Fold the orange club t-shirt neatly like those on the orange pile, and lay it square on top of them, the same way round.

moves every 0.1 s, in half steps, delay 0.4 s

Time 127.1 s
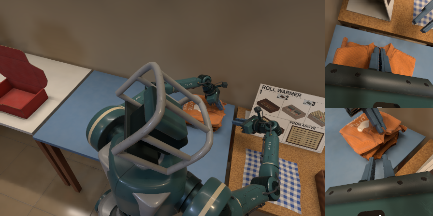C547 R610721434451556567581500559019e604693329 L597726460558579480468500405003e499675437

L503516499
L501516498503500504500
L500516500500500504500
L501514498500500504500
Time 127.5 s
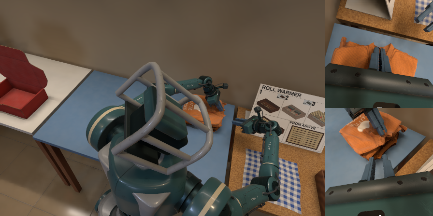C547 R610721434451556567581500559019e604693329 L598728460556580480467499405003e501675435

L503514499501500503500
L502512501503500504500
L500512500
L500510500501500503500
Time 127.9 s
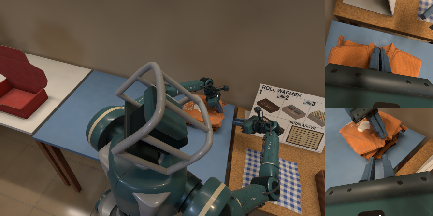C547 R610721434451556567581500559019e604693329 L598732460554582481467500405003e504676433

hold
hold
hold
L500504500500500500510
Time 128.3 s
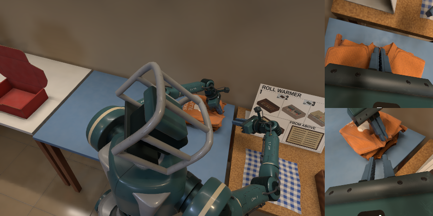C547 R610721434451556567581500559019e604693329 L598734460552584482467500405003e507676431

L500504500500500500507
hold
hold
L499504502499500502507
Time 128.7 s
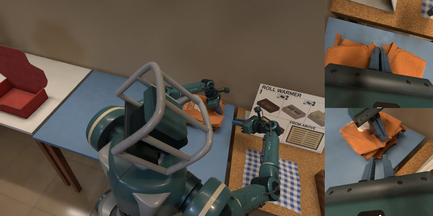C547 R610721434451556567581500559019e604693329 L598735460551584482467500406003e508676430

hold
L500504500500500500500
hold
L500504500500500500508
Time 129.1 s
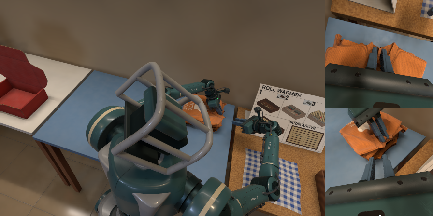C547 R610721434451556567581500559019e604693329 L598735460551584482467500406011e508676430

hold
hold
hold
L499504502500500500508
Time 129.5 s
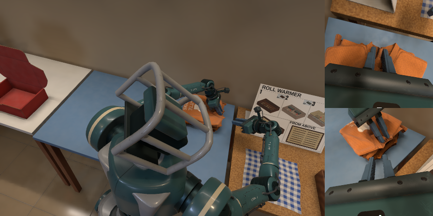C547 R610721434451556567581500559019e604693329 L598735460551584482467500406021e508676430

hold
hold
hold
L498504499499500502507
hold
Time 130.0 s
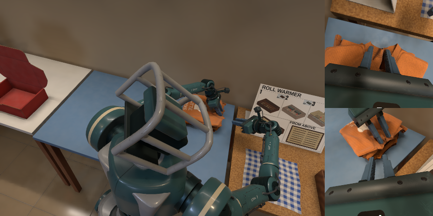C547 R610721434451556567581500559019e604693329 L598735460551584482467500406032e508676429

hold
L499504502
L499504502500500500508
hold
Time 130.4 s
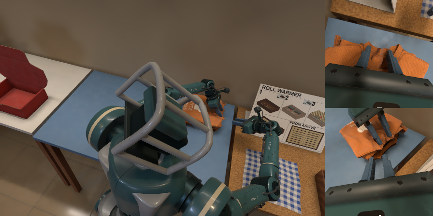C547 R610721434451556567581500559019e604693329 L598735460551584482467499406039e508676429

hold
hold
L498504499499500502508
hold
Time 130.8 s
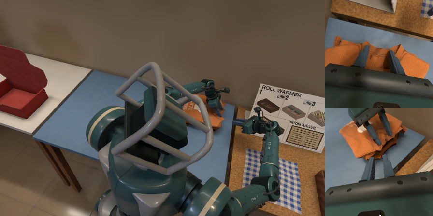C547 R610721434451556567581500559019e604693329 L598735460551584482467500406046e509676429

hold
hold
hold
hold
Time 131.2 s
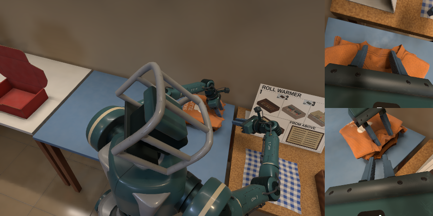C547 R610721434451556567581500559019e604693329 L598735460551584481467499406054e508676429

L500500500
L498496499500500500490
L498496499500500500490
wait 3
L500498500500500500493
hold
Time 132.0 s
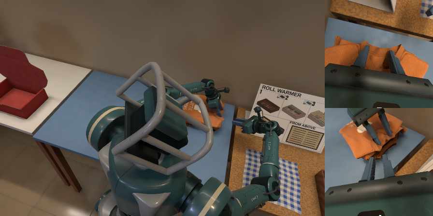C547 R610721434451556567581500559019e604693329 L598734460551584481467499406044e507676430

L500500500
hold
L500502500500500500492
hold
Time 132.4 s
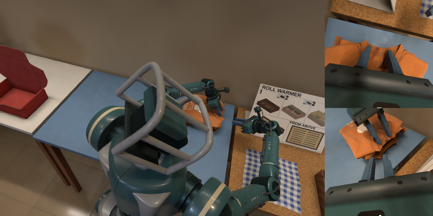C547 R610721434451556567581500559019e604693329 L598734460551584481467499406037e507676430

L500500500
hold
L500500500500500500492
hold
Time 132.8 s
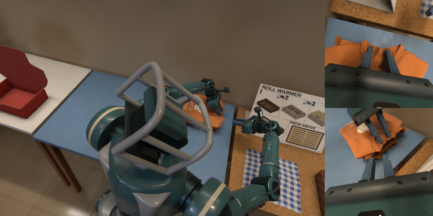C547 R610721434451556567581500559019e604693329 L598734460551584481467499406029e507676430

hold
hold
hold
hold
L500500500500500500492
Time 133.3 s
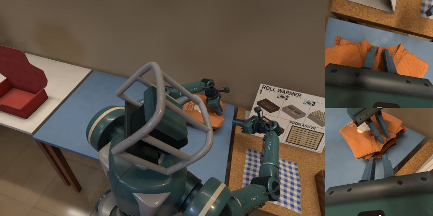C547 R610721434451556567581500559019e604693329 L598734460551584481467499406021e507676430

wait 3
L500500500500500500495
hold
L500500500500500500503
hold
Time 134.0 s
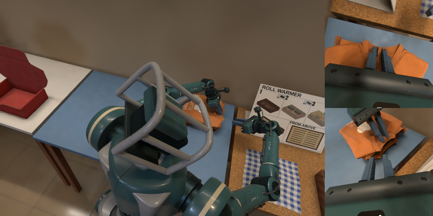C547 R610721434451556567581500559019e604693329 L598734460551584481467499406013e507676430

L500500500500500500495
hold
hold
hold
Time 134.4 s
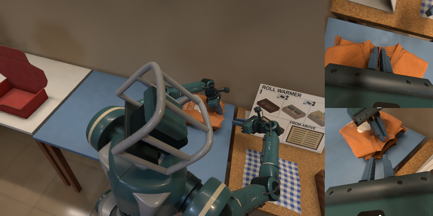C547 R610721434451556567581500559019e604693329 L598734460551584481467499406007e507676430

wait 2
L500498500
L500494500
L500490500499500497500
L498486499
L497484501500498496500
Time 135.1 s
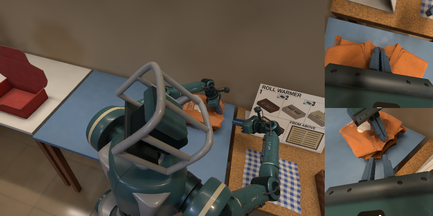C547 R610721434451556567581500559019e604693329 L598734460551584481467499406003e507676430

L497484501500498496500
L497484501498500495500
L497482501498500495500
L495480502498500495500
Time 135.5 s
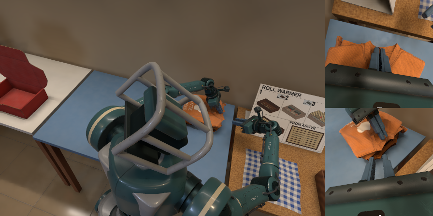C547 R610721434451556567581500559019e604693329 L598732460552583481467500406003e506675432

L496480500497500494500
L496480500497500494500
L496482500498500495500e481490515
L495482502498500495500
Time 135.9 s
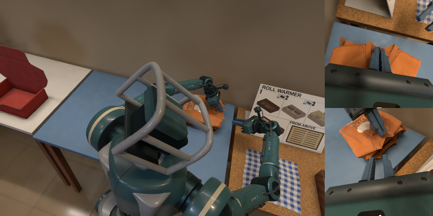C547 R610721434451556567581500559019e604693329 L597728460555581481468500405003e501675436

L495482502498500495500
L497482501497500494500
L497484501498500495500
L496488500498500495500
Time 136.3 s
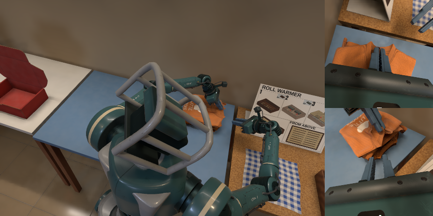C547 R610721434451556567581500559019e604693329 L596724460559578480468500405003e497674439

L496488500
L497492501499500497500
hold
hold
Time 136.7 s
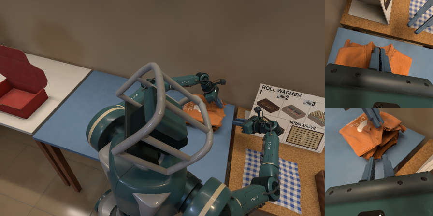C547 R610721434451556567581500559019e604694329 L595721460562576479468500405003e494673441

hold
hold
hold
L501500498
hold
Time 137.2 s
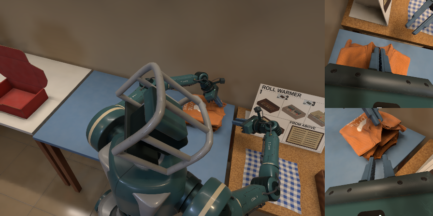C547 R610721434451556567581500559019e604694329 L595720460563574479468500405003e492673442

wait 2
L501504498
L503508499501500503500
L504512500502500505500
L504514500502500505500
L504516497502500505500
L504518497502500505500
L504518500502500505500
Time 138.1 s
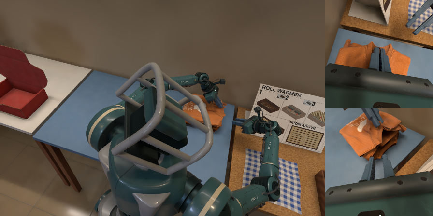C547 R610721434451556567581500559019e604694329 L595721460562575479468500405003e492673442

L504518500503500506500
L504518500503500506500
L504518500503500506500
L504520500502500505500
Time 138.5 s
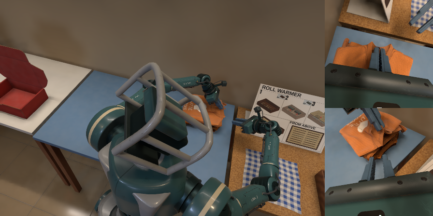C547 R610721434451556567581500559019e604694329 L596724460559578480468500405003e496673440

L504520500502500505500
L503520499502500505500
L503518499
L503516499500500504500
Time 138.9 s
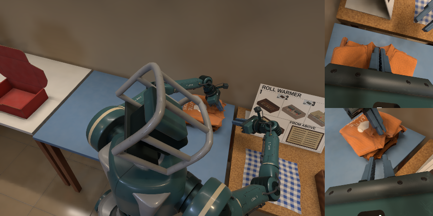C547 R610721434451556567581500559019e604694329 L597728460556581481468500405003e500674437

L503514499
L503514499501500503500
L500512500501500503510
L500508500
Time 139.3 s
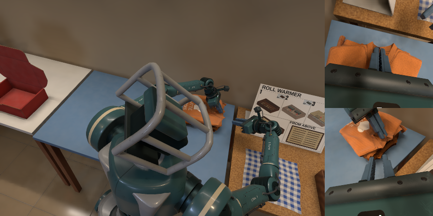C547 R610721434451556567581500559019e604694329 L598732460553583482468500405003e503675434

hold
hold
hold
L503496499
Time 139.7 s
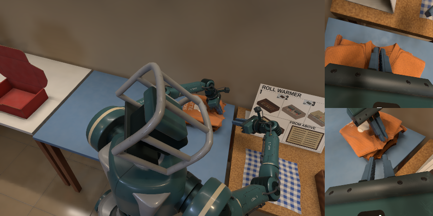C547 R610721434451556567581500559019e604694329 L598734459551584482467499406009e507676431

L503494499
L505490498
L503490499
L503494499
hold
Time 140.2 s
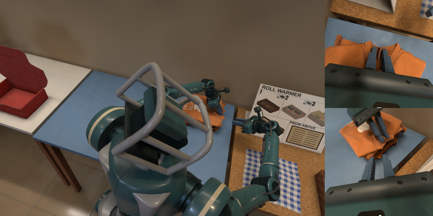C547 R610721434451556567581500559019e604694329 L598734459551584482467499406013e507676430

hold
hold
L501494498
L503488499
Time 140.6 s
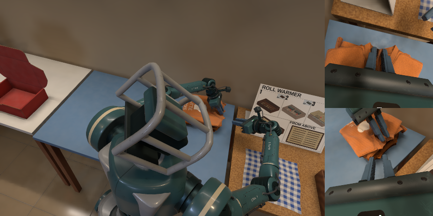C547 R610721434451556567581500559019e604694329 L599732459551584482467499405013e508675430

L503486499
L503490499
hold
L500498500
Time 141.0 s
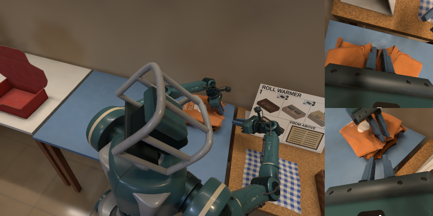C547 R610721434451556567581500559019e604694329 L599732459551584482467499406013e508675430

hold
L500500500500500500495
hold
hold
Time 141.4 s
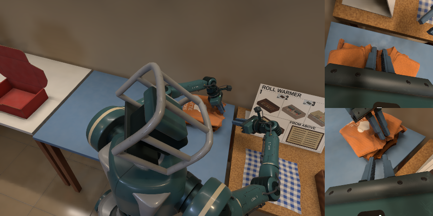C547 R610721434451556567581500559019e604694329 L600730459551584482467499406013e508673430

hold
L500500500500500500495
hold
hold
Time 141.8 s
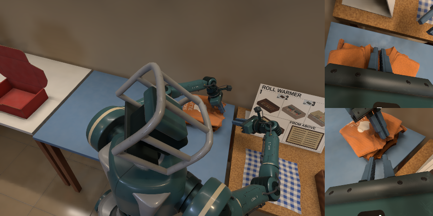C547 R610721434451556567581500559019e604694329 L600730459551584482467499406006e508673430

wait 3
L500498500
L500494500501500498500
L499490502499500497500
L497488501499500497500
L498486499500500496500
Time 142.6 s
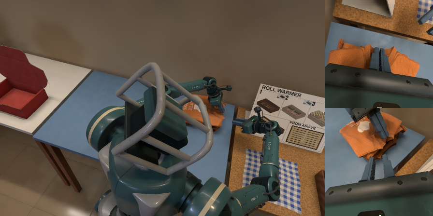C547 R610721434451556567581500559019e604694329 L600730459551584481467499406002e508673430

L497484501500500496500
L497484501498500495500
L497482501498500495500
L496484500498500495500
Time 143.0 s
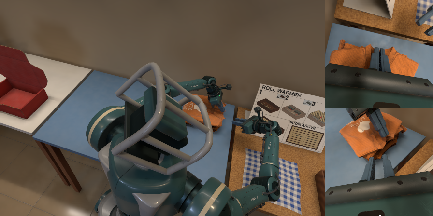C547 R610721434451556567581500559019e604694329 L600728459552583481467499406002e506673432

L496484500498500495500
L497484501498500495500
L497484501497500496500
L497486501497500496500
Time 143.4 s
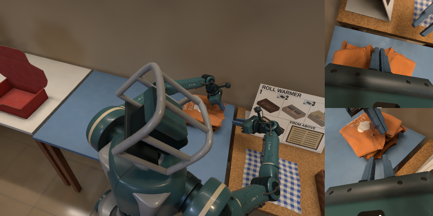C547 R610721434451556567581500559019e604694329 L599725459555581481467500405002e502672435

L497490501
L497494501499500497500
hold
L500500500
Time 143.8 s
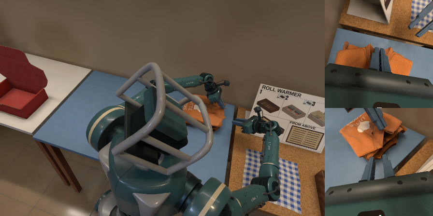C547 R610721434451556567581500559019e604694329 L598722459558579480468500405002e499672438

hold
hold
L498496499501500498500
L497490501499500497500
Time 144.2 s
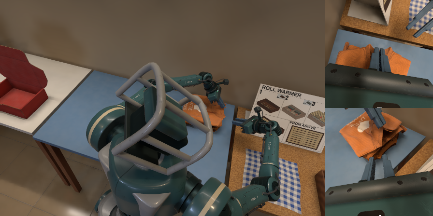C547 R610721434451556567581500559019e604694329 L598720459559578479467500405002e497671439

L495486502498500495500
L495484502497500494500
L493484501497500494500
L493484501498500492500
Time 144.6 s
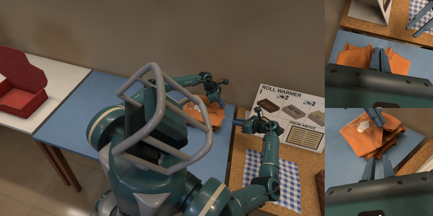C547 R610721434451556567581500559019e604694329 L598720459560577480467500405002e497671439

L493484501498500492500
L492482502498500492500
L491482500498500492500
L490484502498500492500
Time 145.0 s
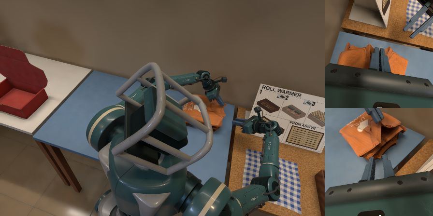C547 R610721434451556567581500559019e604694329 L596716459563574478468500405002e494671441

L490484502498500492500
L489484503497500494500
L490486502497502494500
L492486502498502492500
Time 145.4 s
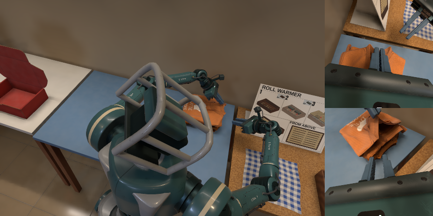C547 R610721434451556567581500559019e604694329 L595713460568570477468500405002e489671444

L492488502498500492500
L491490504498500495500
L492490502498500495500
L494492499
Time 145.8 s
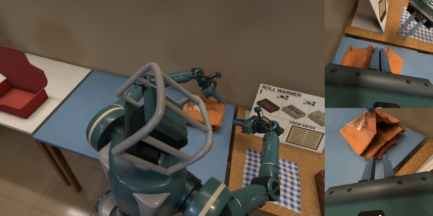C547 R610721434451556567581500559019e604694329 L593710460571566475467500406002e484672445

L496496500499500497500
hold
hold
hold
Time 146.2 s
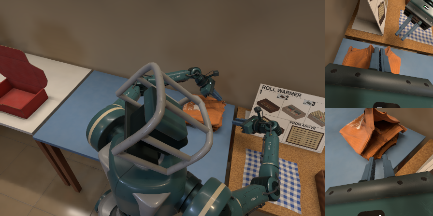C547 R610721434451556567581500559019e604694329 L591707461574562475467500405002e481673446

hold
R494504506
R489508512500500500496
R483510518
R482512520500500500497
R480512521
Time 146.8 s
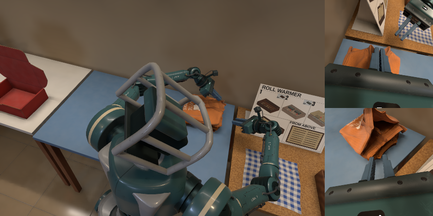C547 R610721434451556567581500559019e604694329 L591707461574562474467500406002e480673447

R478514524500500500497
R477516526
R475514525
R475514525
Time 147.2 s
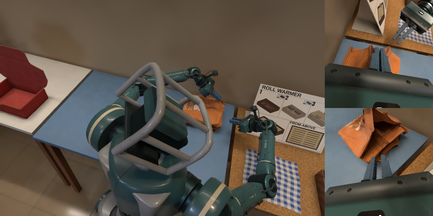C547 R607723438451556567581500559012e603694332 L591707461574562474467500406002e480673447

R475514525
R477514526498500499500
R475512525498500499491
R479510523
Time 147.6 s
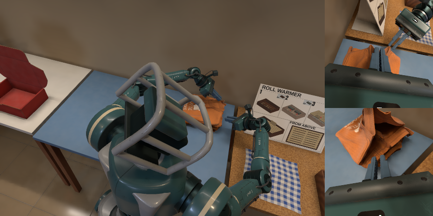C547 R602726443451556567581500559009e600695336 L591707461574562474467500406002e480673447

R481510519
R482508517499500497500
R485508515
R493504510
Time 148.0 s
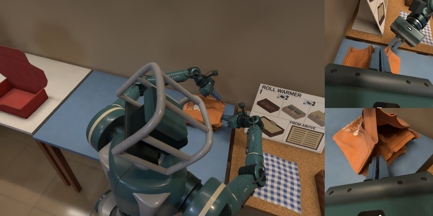C547 R596729449451557567581500559000e596694341 L591707461574562474467500406002e480673447

hold
R500500500
hold
hold
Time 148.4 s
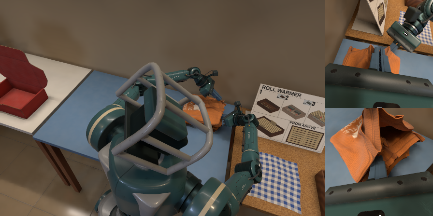C547 R593731452452557566581500559000e593694345 L591707461574562474467500406002e480673447

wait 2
Re504492500
hold
Re509488500
R503496504499502502500
R507490508500504500500 L499500502
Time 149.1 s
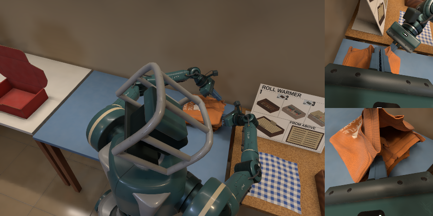C547 R593731452452557566581500559000e593694345 L591707461574562474467500406002e480673447

R506488514498506499500 L497498501
R507490517498506499500 L497498501
R508490520498508499500 L497498501498500499500
R508494523498508499500
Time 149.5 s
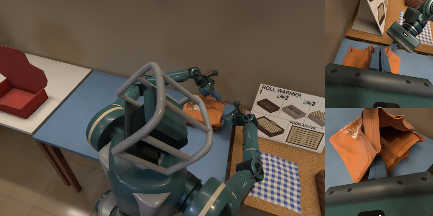C547 R593731452452557567581500558000e594692345 L591707461574562474467500406002e480673447

R508498527496512498500 L496498503
R505500532496514498500 L496498503501500498500
R504502536496514498500
R499502536496514498500 L496500500
